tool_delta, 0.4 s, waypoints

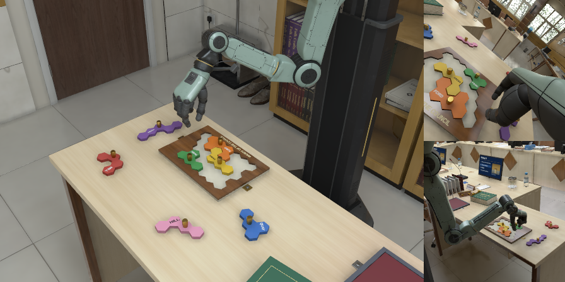R -70 854 1241, 0 100 -2, -70 -1 -71, 14, tips 20 32 149, 20 80 150, 8 52 87, -14 49 79. Camera 940, -1 60 80, 100 1 0

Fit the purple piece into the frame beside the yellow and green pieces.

R370537519501499505499t500499500i500500500m499500502r500500501
